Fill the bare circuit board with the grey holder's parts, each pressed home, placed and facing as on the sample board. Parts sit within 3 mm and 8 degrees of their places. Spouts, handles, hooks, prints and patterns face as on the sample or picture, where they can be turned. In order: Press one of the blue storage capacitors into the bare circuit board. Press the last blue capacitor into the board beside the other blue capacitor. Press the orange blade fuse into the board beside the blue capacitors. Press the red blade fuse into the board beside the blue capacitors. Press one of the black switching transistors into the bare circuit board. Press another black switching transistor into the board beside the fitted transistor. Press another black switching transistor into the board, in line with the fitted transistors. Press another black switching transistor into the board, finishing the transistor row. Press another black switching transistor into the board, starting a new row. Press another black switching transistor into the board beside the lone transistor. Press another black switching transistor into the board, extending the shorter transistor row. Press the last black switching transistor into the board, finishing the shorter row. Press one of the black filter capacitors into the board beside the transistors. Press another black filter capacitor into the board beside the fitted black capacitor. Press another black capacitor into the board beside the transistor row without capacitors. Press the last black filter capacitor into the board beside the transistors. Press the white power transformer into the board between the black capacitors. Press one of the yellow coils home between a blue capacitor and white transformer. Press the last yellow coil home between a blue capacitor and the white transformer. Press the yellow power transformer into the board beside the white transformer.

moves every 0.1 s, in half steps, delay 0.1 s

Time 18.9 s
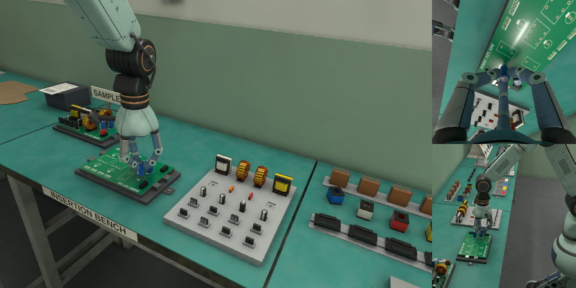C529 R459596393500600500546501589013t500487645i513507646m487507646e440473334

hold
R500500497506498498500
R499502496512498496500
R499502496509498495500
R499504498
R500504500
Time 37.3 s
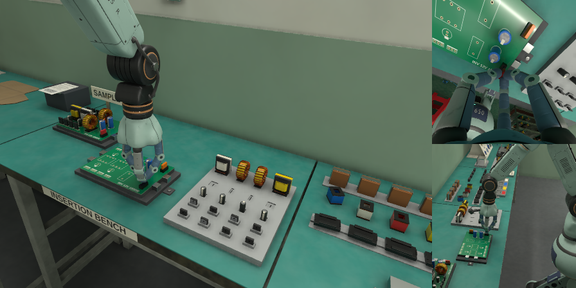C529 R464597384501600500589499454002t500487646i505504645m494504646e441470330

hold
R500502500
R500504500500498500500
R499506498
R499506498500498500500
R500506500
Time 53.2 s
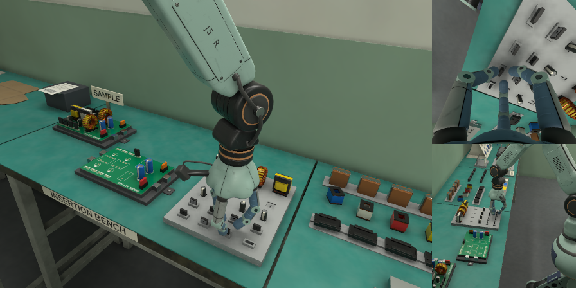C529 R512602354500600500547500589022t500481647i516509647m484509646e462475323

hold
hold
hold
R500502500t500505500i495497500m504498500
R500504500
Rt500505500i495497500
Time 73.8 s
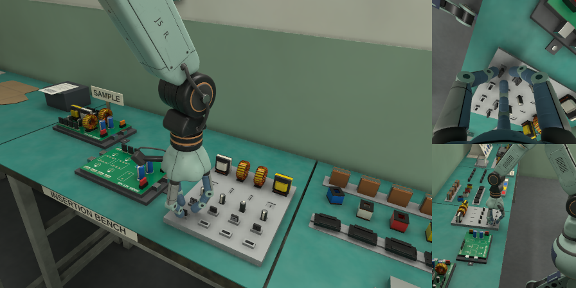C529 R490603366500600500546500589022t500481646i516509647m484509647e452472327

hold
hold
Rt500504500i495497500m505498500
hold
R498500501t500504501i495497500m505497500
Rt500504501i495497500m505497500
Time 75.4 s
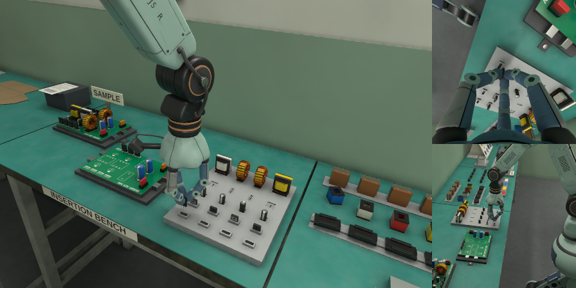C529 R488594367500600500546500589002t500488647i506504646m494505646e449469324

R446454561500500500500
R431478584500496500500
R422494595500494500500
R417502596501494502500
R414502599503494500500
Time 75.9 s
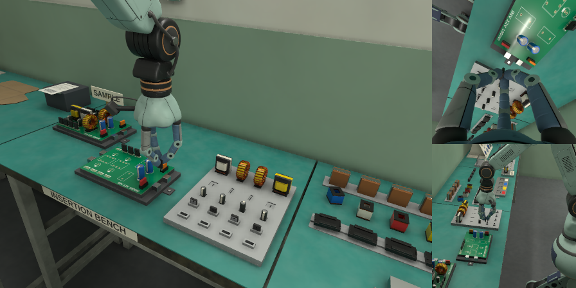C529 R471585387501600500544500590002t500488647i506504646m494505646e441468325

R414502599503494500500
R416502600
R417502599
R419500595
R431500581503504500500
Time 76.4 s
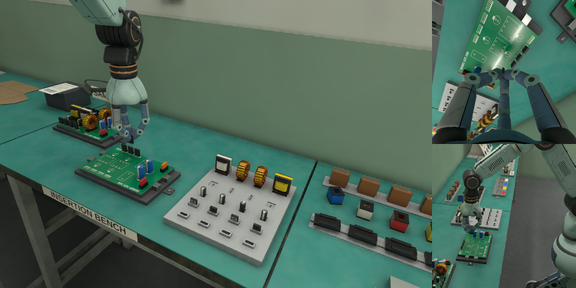C529 R448586414501600500541499591002t500488647i506504646m494505646e436475339

R446504564503508500500
R463518544503508500500
R478534524501506502500
R490542510
R498544504
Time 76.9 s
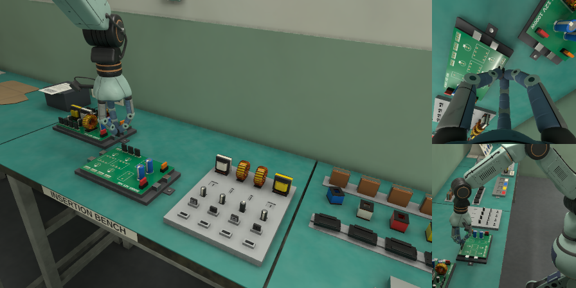C529 R436590427501600501546499589002t500488647i506504646m494505646e432483350

R502534499
R502520499502500499500
R500510500
R500506500
hold
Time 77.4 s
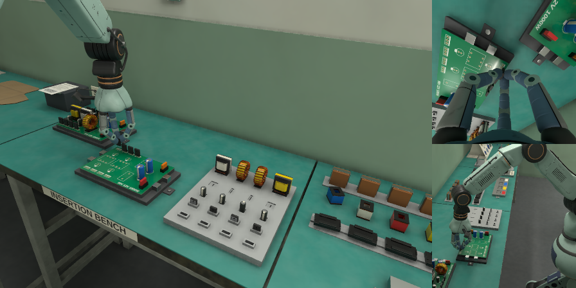C529 R436597427501600502546498589002t500488647i506504646m494505646e432486353

hold
hold
R499502498
hold
R499504498
hold
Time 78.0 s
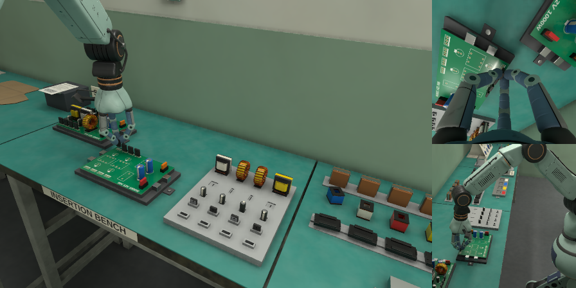C529 R436598427501600502546498589002t500488647i506504646m494505646e432486353

R500504500
R500504500
R500506500
R500506500
hold
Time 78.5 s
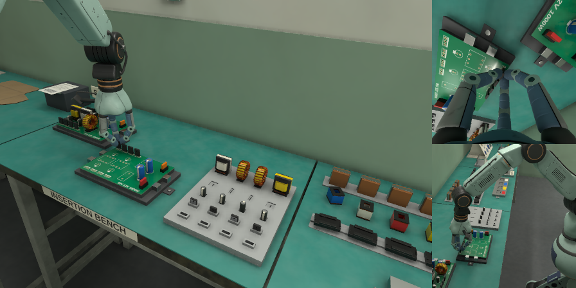C529 R436599426501600502546498589002t500488647i506504646m494505646e432487354

hold
hold
R500504500t500514492i485491489m515489489
R500508500t500519489i479487484m520486484
R502510499t500520488i479487483m521486483
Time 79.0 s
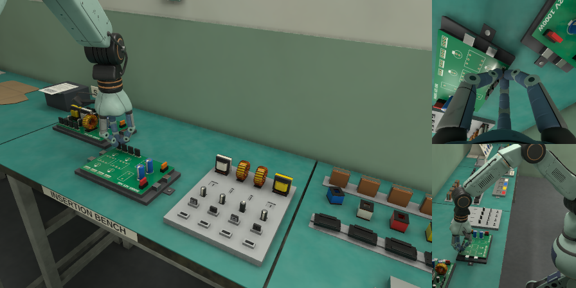C529 R436599427501600502546498589001t500489646i506504646m494504646e432487354

R502512499t500519489
R500516500i479487484
R500516500
R502510499
R502504499
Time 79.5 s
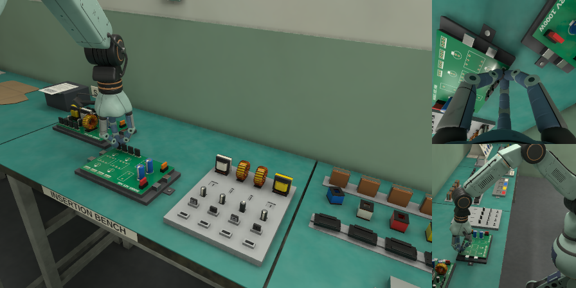C529 R436600426501600502546498589000t500489646i505504645m495504645e432488354

R500500500
R500498500m520487484
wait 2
Rt500510495i489493493m511493493
R500500500t500499500i499500500m501500500
Rt500498500i502501500m498501500
R500502500t500496500i503502500m497502500
Rt500493500i508504500m492503500
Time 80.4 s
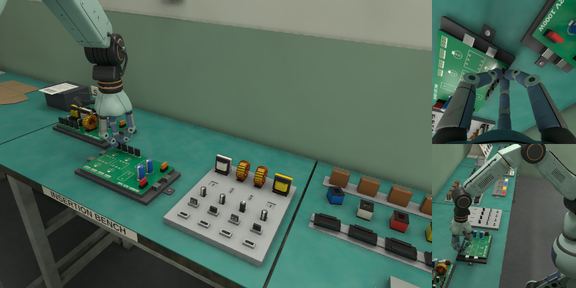C529 R436600427501600502546498589004t500487647i507506646m493506646e432487354

Rt500492500i508503500m492503500
Rt500497500i507503501m493503501
R500498500
R500492500
R502482499i501500500
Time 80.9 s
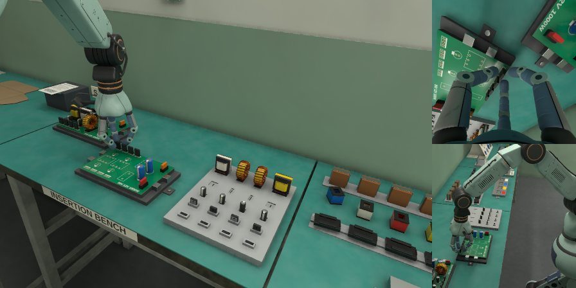C529 R436600426501600502546498589021t500481646i515510647m485509646e432487354

R510464493500498500500m499500500
R522450483500496500500
R541456468500494500500
R562470453498494501500
R579486439
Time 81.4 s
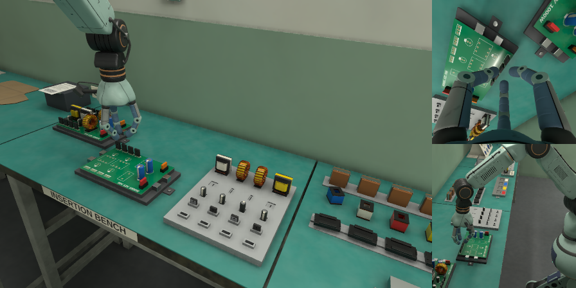C529 R441590423501600502544497590022t500481646i516510647m484510646e434482348

R589496432
R594500428
R595500427
R597500426497502500500
R594500428497504500500
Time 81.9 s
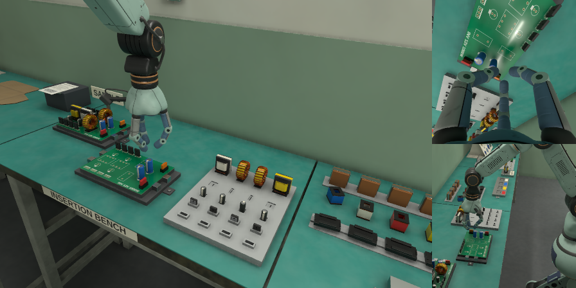C529 R465589405500600502543498590022t500481646i516510647m484510646e442475337

R594500428499504498500
R595500427499504498500
R597500426497504500500
R594500428497506500500
R594500428499506498500
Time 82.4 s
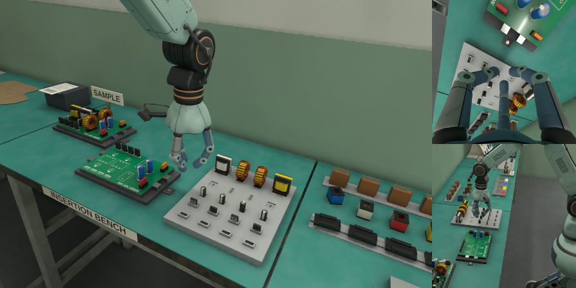C529 R491589385500600501546499589022t500481646i516510647m484510646e450473329

R595502427499504498500
R595512427499504498500
R592524429
R579540439500500500500
R560550454499496498500
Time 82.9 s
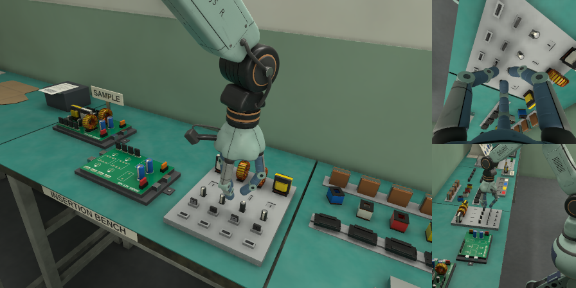C529 R517591365500600501549499587022t500481646i516510647m484510646e461475325

R541548468499494498500
R525536481
R511524491
R502516499
hold
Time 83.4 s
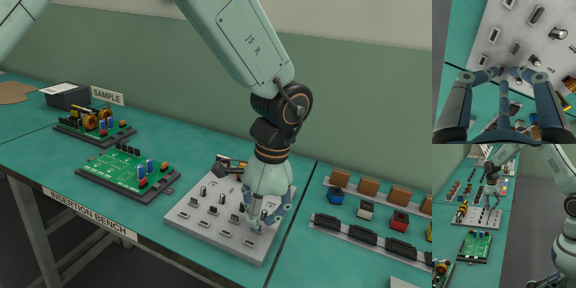C529 R527602357500600501547500588022t500481646i516510647m484510646e470482325

hold
hold
R500502500t500505500i496497500m504498500
R500504500
Rt500505500i496497500m504497500
Rt500505500i495497500m504497500
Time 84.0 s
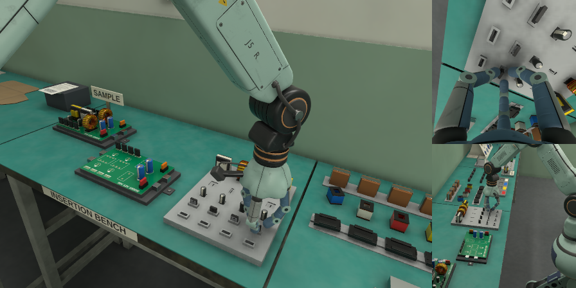C529 R527603357500600500547500588016t500485647i514508647m486508647e471482326

Rt500499500i495498500m504497500
Rt500499500i495498500m504498500
Ri495497500m505498500
Ri495497500m505497500
Rm505497500
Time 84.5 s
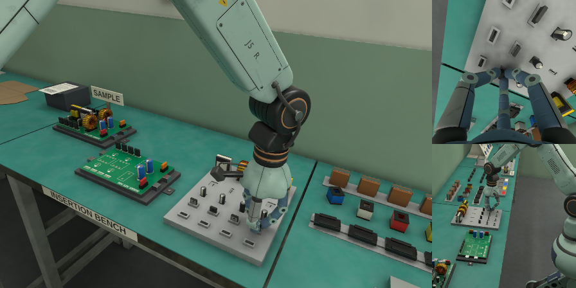C529 R527603357500600500547500588007t500485647i508505647m491505647e471482326

Rt500504499i496498498m503498498
Rt500507497i493495495m507496495
Rt500510495i489493491m511494492
Ri489493492
Rt500509496i488493492m511493493
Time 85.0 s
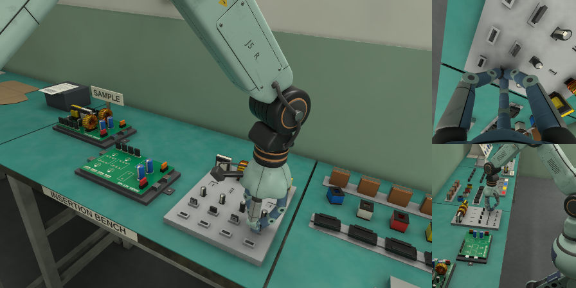C529 R527603357500600500547499588003t500487646i506504647m494504647e471482326

hold
R502498499
R502486499
R498470501
R486444505
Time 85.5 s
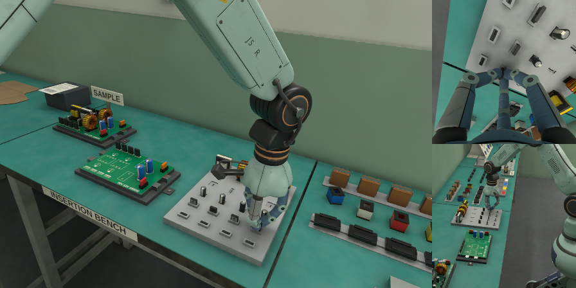C529 R527601357500600500547500588002t500487646i506504647m494504646e470482325

R473424511500504500500
R447432523500506500500
R423454534500508500500
R402478543
R388494548
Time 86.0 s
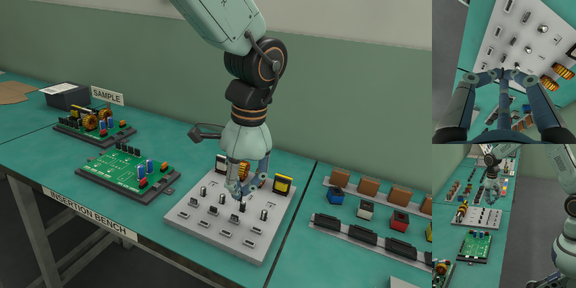C529 R514586363501600501551499586002t500487646i506504647m494504646e458473322

R381500551501498502500
R381500551501496502500
R379500553501496502500
R379500553501494502500
R381500551501494502500
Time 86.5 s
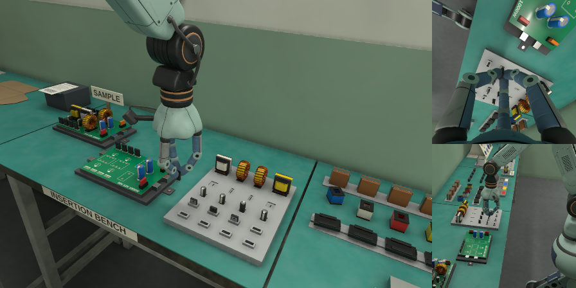C529 R481586377501600501549499587002t500487646i506504647m494504646e444467322

R381500551501494502500
R381500551501494502500
R385504550501494502500
R400518544501498502500
R423534534501504502500
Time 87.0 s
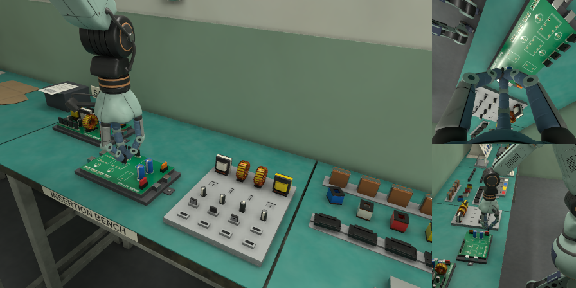C529 R450586390502600501544498590002t500487646i506504647m494504646e435466324

R447544523
R468544514501502502500
R486534505501502502500
R497522502
R500512500
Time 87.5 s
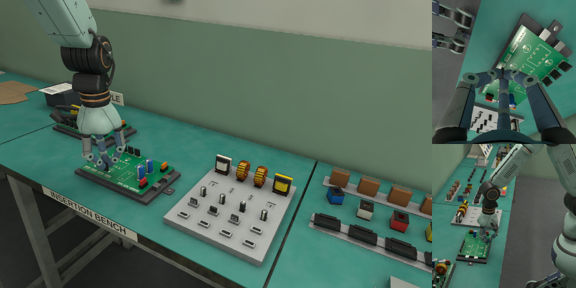C529 R439596394501600502547498588002t500487646i506504647m494504646e433471333

hold
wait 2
R501502502
hold
R500504503
hold
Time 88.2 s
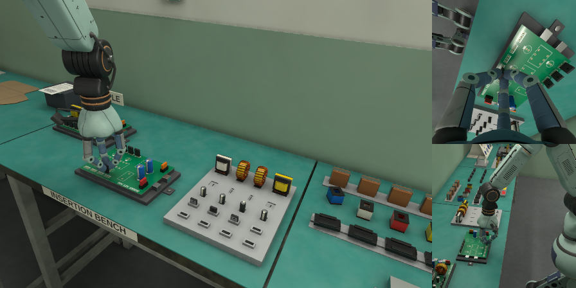C529 R439598394501600502547498588002t500487646i506504647m494504646e433471334

R500504500
R500504500
R500506500
R500506500
hold
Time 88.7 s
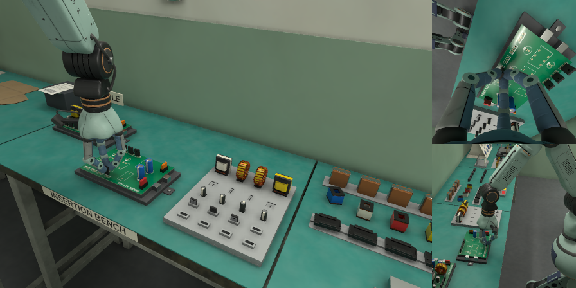C529 R439599395501600502547498588002t500487646i506504647m494504646e433472335

Rm511494493
hold
hold
R500504500t500514493i483490488m517490489
R500508500t500519490i477486482m522487483
R500510500t500519489m523487482
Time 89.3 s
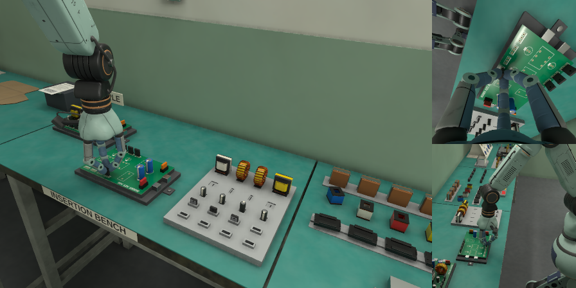C529 R439600395501600502547498588001t500488646i505503646m494503646e433472336

R500512500
R500514500i477486482
R500516500t500518490
R501510502
R501504502
R501500502
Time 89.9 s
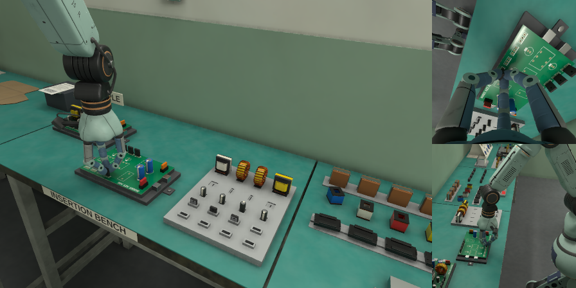C529 R439600394501600502547498588000t500488646i505503646m495503646e433472336

R501498502
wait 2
Rt500510495i488493492m512493492
R501500502t500501500i499500500m501500500
Rt500498500i502501500m498501500
Rt500496500i503502500m497502500
R500502500t500492499i510505499m492505499
Rt500492499i509505500m492505500
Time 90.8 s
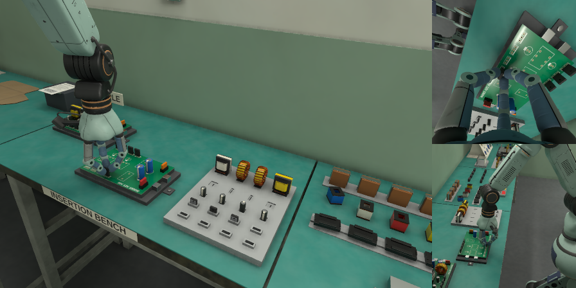C529 R439600395501600502547498588007t500484647i508505647m492505646e433472336

Rt500496500
Rt500502501m496502501
R500496500
R500488500
R506472498500508500500
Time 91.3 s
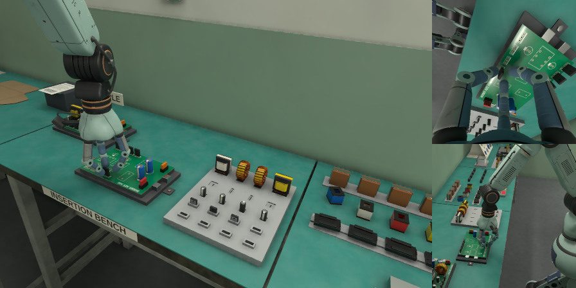C529 R439599395501600502547498588022t500481647i516509647m484509646e433472336

R514456495500522500500
R529452485500544500500
R549462478498570501500
R565478470500588503500
R579492465501596502500
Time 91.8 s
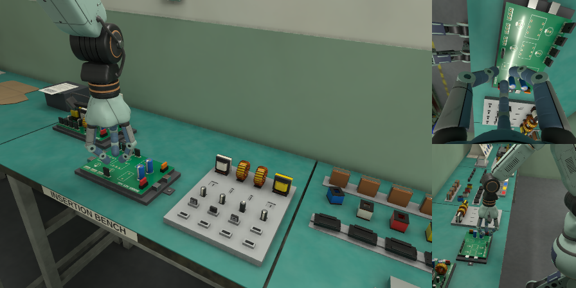C529 R447589391501600501578499562021t500481647i516509647m484509647e434468328

R588498460500598500500
R590500459498598501500
R590500459500600500500
R590500459499600498500
R587500459500598500500
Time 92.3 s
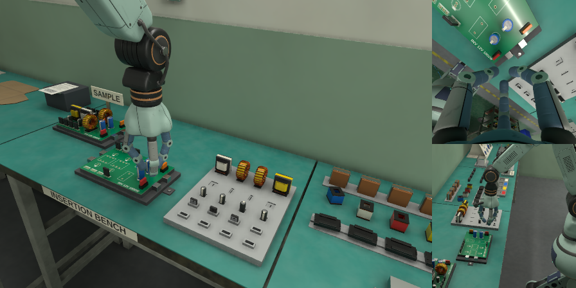C529 R471589380500600501597500475021t500481647i516509647m484509647e440467324

R590502459500598500500
R587502459497598500500
R590500459497598500500
R588506460499596498500
R590518459499596498500
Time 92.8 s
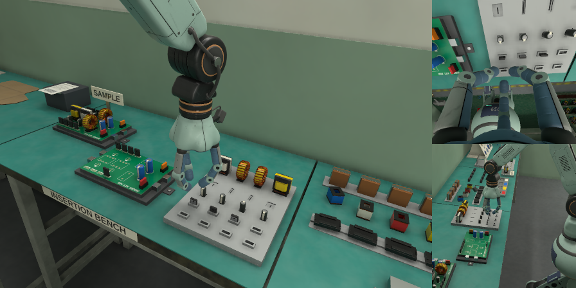C529 R496589369500600501538501407021t500481647i516509647m484509647e448469322

R582532462499594498500
R567546469499590498500
R547550476499574498500
R529542485499550498500
R515530493499528498500
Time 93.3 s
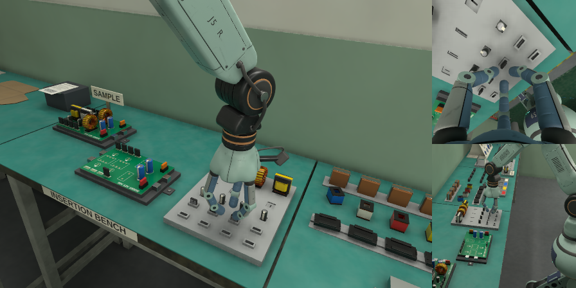C529 R513599360499600500461500408021t500481647i516509647m484509647e461476325

R506520498
R500510500
hold
hold
R500500500
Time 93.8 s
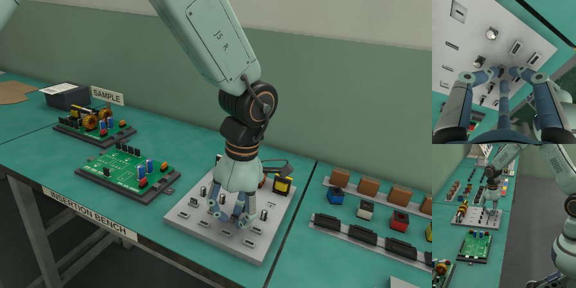C529 R515603360500600499454500411021t500481647i516509647m484509647e464478326

hold
R500502500t500506500i495497500m504498500
hold
R500502500t500506500m504497500
Rt500506500i495497500m504497500
Rt500501499i495497500m504497500
Rt500500499i495497500m505497500
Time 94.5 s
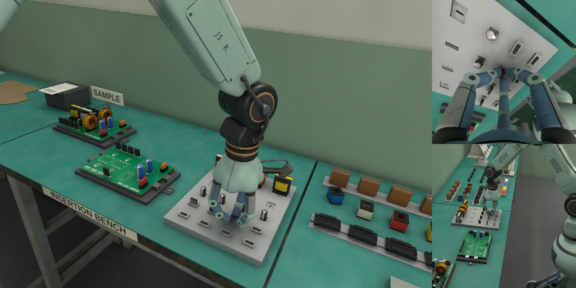C529 R515603360500600500454500411010t500487648i511506647m488507647e464478327

Ri499499499m505497500
Rm505497499
Rt500505498i495497497m503498497
Rt500509496i491494495m506496495
Rt500511494i488492493m509494493
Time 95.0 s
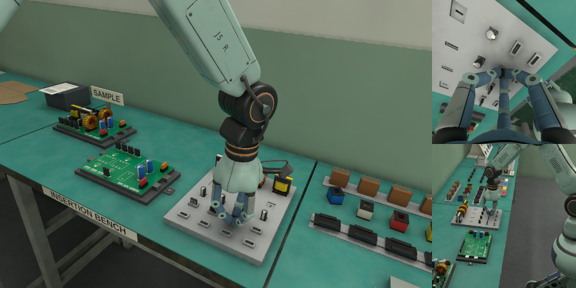C529 R515603360500600499454500411005t500486647i508505646m493504647e464478327

Rt500510495i490493494
R500500500
hold
Ri492493495m508494495
hold
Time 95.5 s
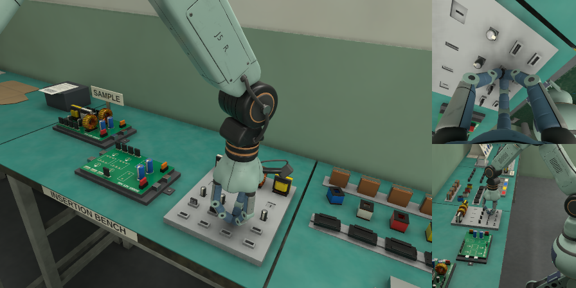C529 R515603360500600499454500411002t500488646i506504646m493504646e465478327

R500494500
R500480500
R494458502500492500500
R485430507500480500500
R468426514501458502500
R450442523501432502500
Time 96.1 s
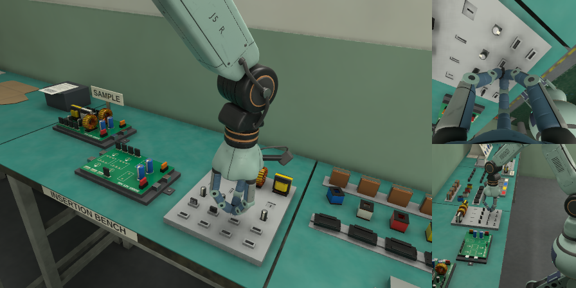C529 R513595361500600500460500408002t500488646i506504646m493504646e460474324

R430468534500414500500
R415486540500406500500m508493495
R407496543501404502500
R406500545501402502500
R406502545503402500500
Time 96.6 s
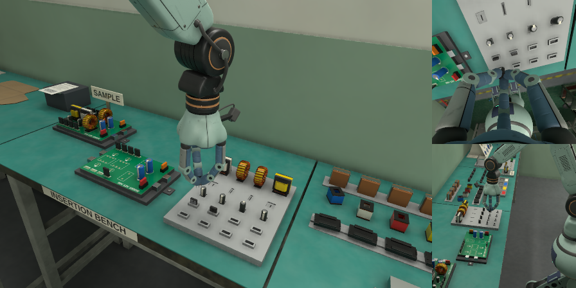C529 R494586370500600500536500407002t500487646i506504646m493504646e447468321

R403502544500400500500
R403500544500400500500i493492495
R406500545501400502500
R407500543501402502500
R406500545500400500500
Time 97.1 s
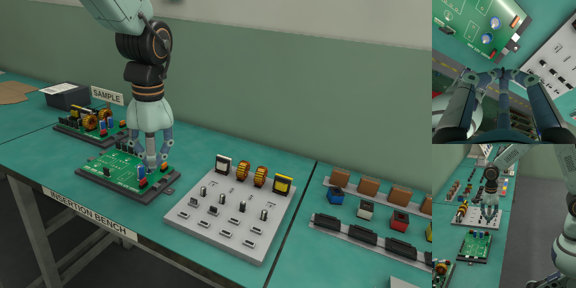C529 R468586382501600501596499474002t500487646i506504646m493504646e439466322

R404500546500400500500t500510495m507493494
R406502545500402500500
R415500540500404500500
R430500534500408500500
R449510522501426502500
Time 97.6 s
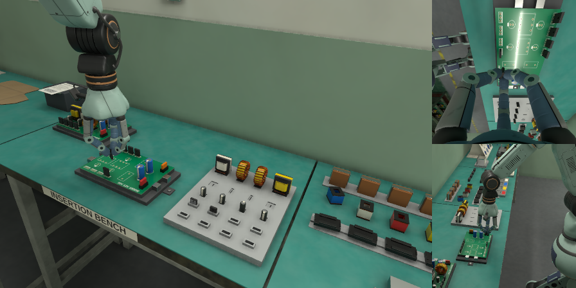C529 R443586393502600501578498562002t500487646i506503646m493503645e433467327

R470524513501450502500i494493496m506493496
R483538508500472500500
R494546505500490500500
R498540501
R502528499
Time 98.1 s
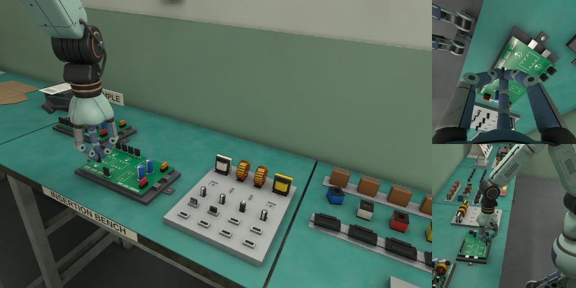C529 R434593397501600502546498589002t500487646i506503646m493503646e431470333

R502516499
hold
R500502500
hold
hold
hold
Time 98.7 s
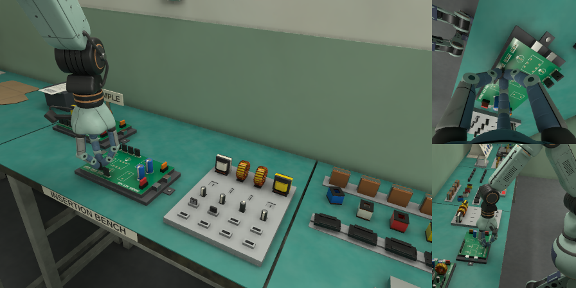C529 R435598397501600502546498589002t500487646i506503646m493503646e432472336

R500502500
R497504500500498500500
R497506500
R500506500
R502506499
R500506500
